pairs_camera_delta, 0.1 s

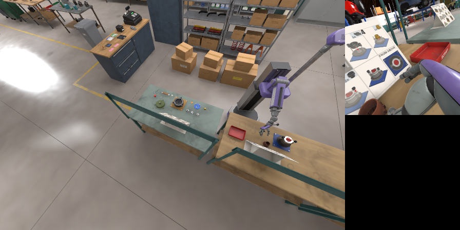R 1195 258 1494, 3 99 12, -100 2 9, 65, tips 15 7 122, 24 87 123, 6 88 123, -9 31 78, -18 32 70. Base. Camera 1626, -9 -47 -88

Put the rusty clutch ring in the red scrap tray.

position x=+11 y=+19 z=-12 rotation rx=-0.1 ry=-0.7 rz=-1.3 grip=+1 thumb thumb_x=+0 thumb_y=+0 thumb_z=+0 index index_x=+0 index_y=-1 index_z=+0 middle middle_x=+0 middle_y=+0 middle_z=+0 ring ring_x=+0 ring_y=+0 ring_z=-1 little little_x=+0 little_y=+0 little_z=+0 | base forward=+0 left=+0 turn_left=+0.0
